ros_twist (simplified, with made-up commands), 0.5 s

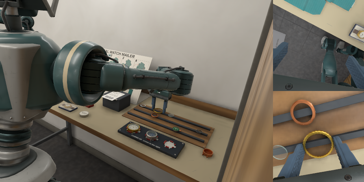R 529 -355 25, 0 0 -100, 26 97 0, 55. L 341 293 224, 0 0 -100, 0 -100 0, 110. Base. Camera -388 -502 486, 89 27 -37, 32 -95 7

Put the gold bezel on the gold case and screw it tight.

right_twist: {linear: {x: -0.095, y: 0.028, z: 0.050}, angular: {x: 0.00, y: 0.00, z: 0.00}}
right_gripper: {position: 0.051}
left_twist: {linear: {x: 0.000, y: 0.000, z: 0.000}, angular: {x: 0.00, y: 0.00, z: 0.00}}
left_gripper: {position: 0.110}
cmd_vel: {linear: {x: 0.000, y: 0.000}, angular: {z: 0.000}}
